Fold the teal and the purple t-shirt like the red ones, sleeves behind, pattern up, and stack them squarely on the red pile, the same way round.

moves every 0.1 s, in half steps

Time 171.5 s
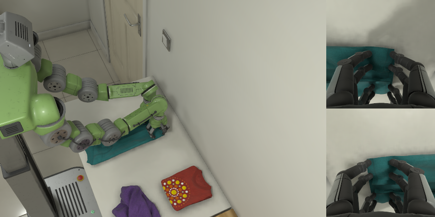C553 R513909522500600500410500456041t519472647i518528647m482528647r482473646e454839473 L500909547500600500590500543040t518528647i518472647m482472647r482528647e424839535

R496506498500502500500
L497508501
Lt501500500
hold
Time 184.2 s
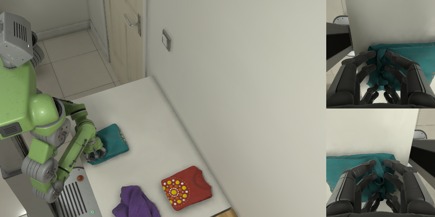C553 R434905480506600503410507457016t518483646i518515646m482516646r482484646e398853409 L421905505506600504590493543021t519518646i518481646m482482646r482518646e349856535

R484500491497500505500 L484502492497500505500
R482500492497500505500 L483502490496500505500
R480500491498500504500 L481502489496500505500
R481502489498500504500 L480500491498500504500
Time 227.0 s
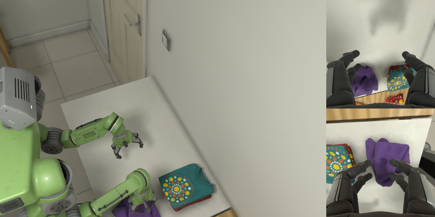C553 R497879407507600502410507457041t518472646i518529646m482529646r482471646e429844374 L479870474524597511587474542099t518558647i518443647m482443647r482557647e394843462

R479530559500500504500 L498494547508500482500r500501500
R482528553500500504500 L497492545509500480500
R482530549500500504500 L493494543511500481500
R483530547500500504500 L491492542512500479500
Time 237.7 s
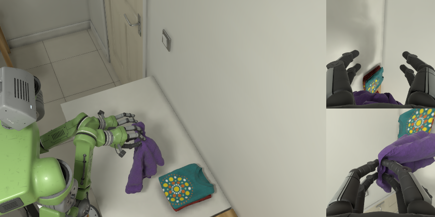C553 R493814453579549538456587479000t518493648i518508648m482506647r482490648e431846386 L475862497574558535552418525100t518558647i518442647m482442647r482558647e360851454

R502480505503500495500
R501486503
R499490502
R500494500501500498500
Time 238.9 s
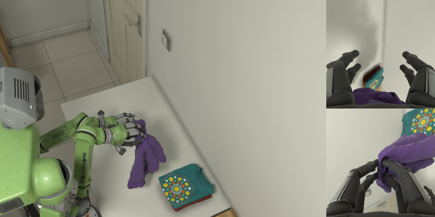C553 R494812454580547538458588480000t518493648i518508648m482506647r482490648e432846388 L475861497574558535552418525100t518558647i518442647m482442647r482558647e360851454

B500501500
B499507500
B497518500
B494531500
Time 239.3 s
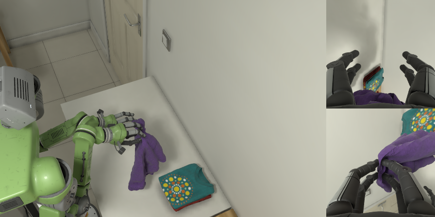C553 R492812456579547538458588480000t518493648i518508648m482506647r482490648e430846390 L473861500573558536552418525100t518558647i518442647m482442647r482558647e358851457

B492543500
B491551500
L492500507 B490557500
B489558500
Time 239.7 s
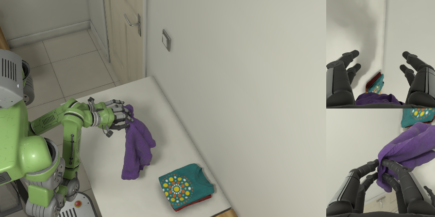C553 R477811476580547538458588479000t518493648i518508648m482506647r482490648e418845407 L459862520574558535552418525100t518558647i518442647m482442647r482558647e345851473

B489557500
B490553500
B492546500
B494537500
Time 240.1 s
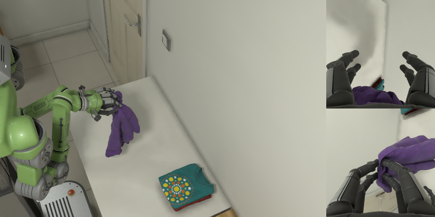C553 R464811494580547538458588479000t518493648i518508648m482506647r482490648e404846426 L446862538574558535552418525100t518558647i518442647m482442647r482558647e332851492

B495526500
B497514500
hold
hold
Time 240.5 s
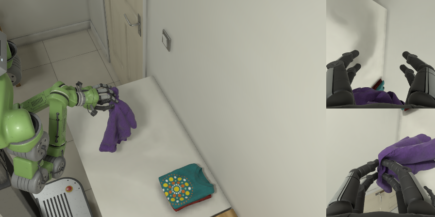C553 R461811498580547538458588479000t518493648i518508648m482506647r482490648e400846431 L443862542574558535552418525100t518558647i518442647m482442647r482558647e328851499

R503500493
hold
hold
hold
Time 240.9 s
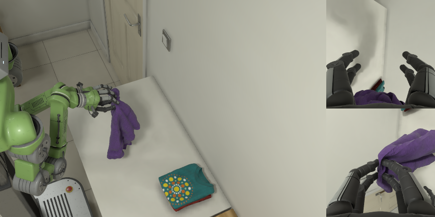C553 R462812497580547538458588480000t518493648i518508648m482506647r482490648e400846431 L444862541574558535552418525100t518558647i518442647m482442647r482558647e328851498

hold
hold
hold
hold
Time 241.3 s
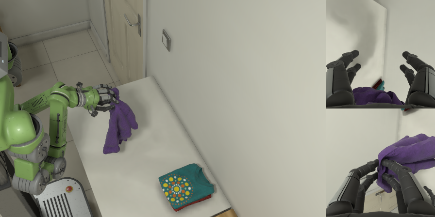C553 R462812497580547538458588480000t518493648i518508648m482506647r482490648e400846432 L443862541574558535552418525100t518558647i518442647m482442647r482558647e328851498

R503498499
R507496503
R517492506501500498500
R527488508
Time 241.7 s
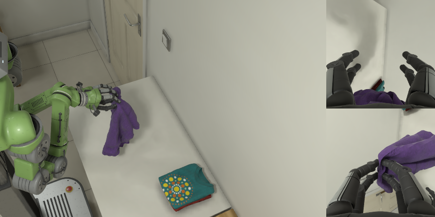C553 R465811498580546538458589480000t518493648i518508648m482506647r482490648e401845433 L443862541574558535552418525100t518558647i518442647m482442647r482558647e328851498

R537484510501500498500
R542482513502500496500
R544480514
R544482514502500496500
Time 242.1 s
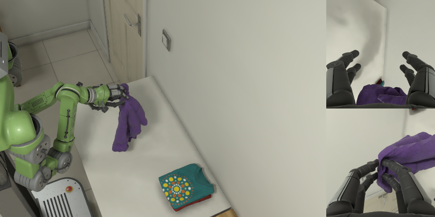C553 R474807501581545538460589480000t518493648i518508648m482506647r482490648e405843438 L443862541574558535552418525100t518558647i518442647m482442647r482558647e328851498

R544482514
R544480514502500496500
R542480513503500497500
R542480513503500497500
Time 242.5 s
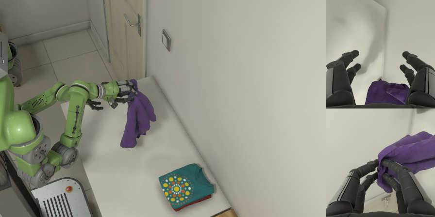C553 R484803505581543539461590482000t518493648i518508648m482506647r482490648e411841444 L443862541574558535552418525100t518558647i518442647m482442647r482558647e328851498

R542480513502500496500
R542482513502500496500
R537484510502500496500
R529486509
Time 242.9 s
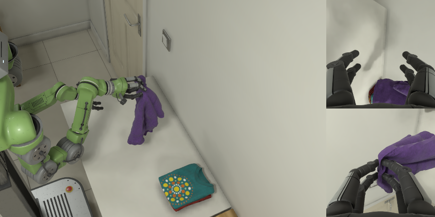C553 R493800508582541539463591482000t518492648i518508648m482506647r482490648e417838448 L443862541574558535552418525100t518558647i518442647m482442647r482558647e328851498

R519490507
R510494502
R504496500
R501496498501500498500
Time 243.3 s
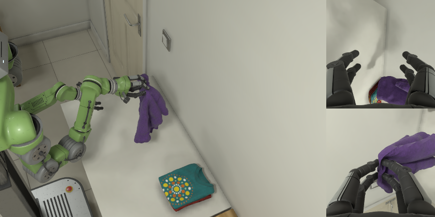C553 R495799509582541539463591482000t518492648i518508648m482506647r482490648e419837449 L443862541574558535552418525100t518558647i518442647m482442647r482558647e328851498

hold
hold
hold
hold
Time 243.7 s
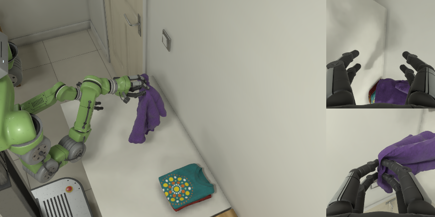C553 R495799509582541539463591482000t518492648i518508648m482506647r482490648e419837449 L443862541574558535552418525100t518558647i518442647m482442647r482558647e328851498

hold
R497498497
hold
hold
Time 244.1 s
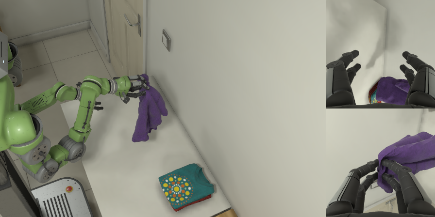C553 R495799509582541539463591482000t518492648i518508648m482506647r482490648e419837449 L443862541574558535552418525100t518558647i518442647m482442647r482558647e328851498

hold
hold
hold
hold
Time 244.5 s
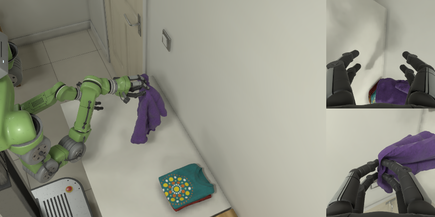C553 R495799509582541539463591482000t518493648i518508648m482506647r482490648e419837449 L443862541574558535552418525100t518558647i518442647m482442647r482558647e328851498

hold
hold
hold
hold
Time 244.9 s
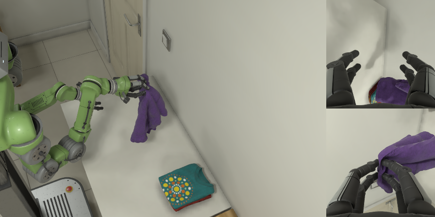C553 R495799509582541539463591482000t518492648i518508648m482506647r482490648e419837449 L443862541574558535552418525100t518558647i518442647m482442647r482558647e328851498

hold
hold
hold
hold
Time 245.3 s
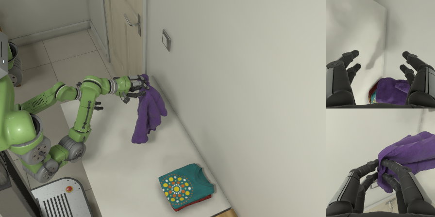C553 R495799509583541539463591482000t518492648i518508648m482506647r482490648e419837449 L443862541574558535552418525100t518558647i518442647m482442647r482558647e328851498

hold
hold
hold
hold
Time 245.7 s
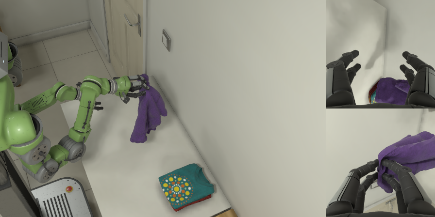C553 R495799509582541539463591482000t518493648i518508648m482506647r482490648e419837449 L443862541574558535552418525100t518558647i518442647m482442647r482558647e328851498

hold
hold
hold
hold
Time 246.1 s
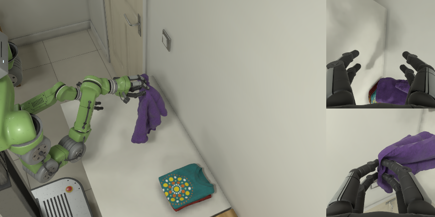C553 R495799509583541539463591482000t518493648i518508648m482506647r482490648e419837449 L443862541574558535552418525100t518558647i518442647m482442647r482558647e328851498

hold
hold
hold
hold
hold
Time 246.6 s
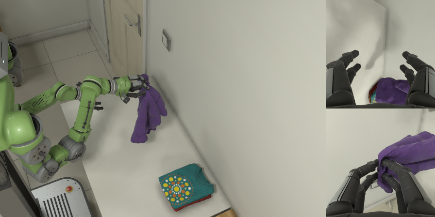C553 R495799509582541539463591482000t518492648i518508648m482506647r482490648e419837449 L443862541574558535552418525100t518558647i518442647m482442647r482558647e328851498

Re498500499 Le504512502
Lt500498500r500499500
Lt500493500i500505500m500505500r500493500
R496498498500498500500 L498498499t500488500i500511500m500511500r500488500
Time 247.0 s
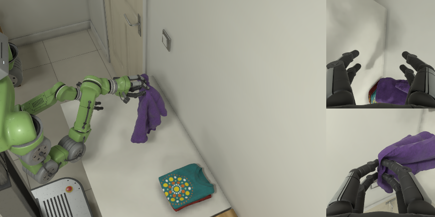C553 R495799509583541539463591482000t518492648i518508648m482506647r482490648e419837449 L443862541574558535552418525097t518556647i518443647m482443647r482556647e328853498

R495502497498498499500 L497500501501502503500r500488500
R493502497496498498500 L495498502t500494500i500511500m500511500r500488500
R492502498496496498500 L495498502500502504500t500497500i500511500m500511500r500488500
R489502499496496498500 L494500504502502505500t500496500i500511500m500511500r500488500
